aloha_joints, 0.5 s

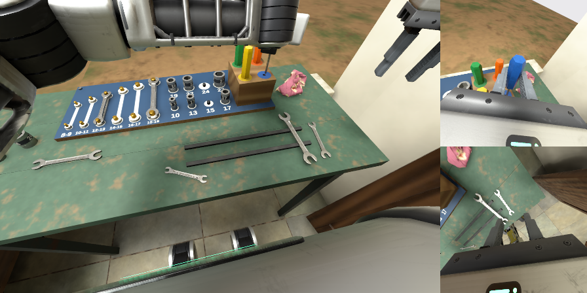R joints 102 85 -74 111 -78 115 -121, 330 -408 215, 0 0 -100, -51 -86 0, 43. L joints 99 -13 -96 75 33 -56 82, 537 -245 221, 80 -47 -37, -51 -86 0, 26. Torso joints 327. Base. Head -12 55. Camera 110 -15 389, 56 -12 -82, -21 -98 0
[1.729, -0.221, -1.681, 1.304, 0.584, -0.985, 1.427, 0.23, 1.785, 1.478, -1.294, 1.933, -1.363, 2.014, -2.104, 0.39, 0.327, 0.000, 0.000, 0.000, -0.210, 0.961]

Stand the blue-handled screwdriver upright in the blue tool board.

[1.706, -0.218, -1.693, 1.303, 0.556, -0.978, 1.439, 0.00, 1.785, 1.478, -1.294, 1.934, -1.363, 2.014, -2.104, 0.39, 0.327, 0.000, 0.000, 0.000, -0.209, 0.961]
